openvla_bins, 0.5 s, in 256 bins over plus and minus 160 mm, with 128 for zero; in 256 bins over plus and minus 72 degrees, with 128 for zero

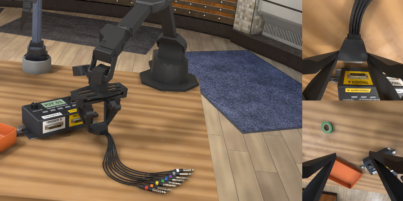R -398 -207 1261, -15 89 43, 98 7 19, 66. L -144 64 1198, -16 87 46, -77 18 -61, 52. Camera 1398, 9 -91 -41

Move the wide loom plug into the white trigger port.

128 128 128 128 128 128 255 125 125 126 127 129 129 162
